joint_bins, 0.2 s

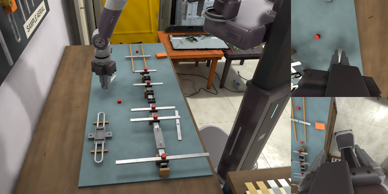R joints -42 32 11 108 0 30 42, 344 67 260, 0 0 -100, 0 -100 0, 94. L joints 64 68 18 67 0 27 63, 264 605 59, 0 0 -100, 80 60 0, 11. Torso joints 832. Base. Camera -537 903 667, 66 -42 -63, -53 -85 2

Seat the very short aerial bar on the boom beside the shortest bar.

128 128 128 128 128 128 128 255 124 101 144 160 127 108 76 0 128 128 128 128
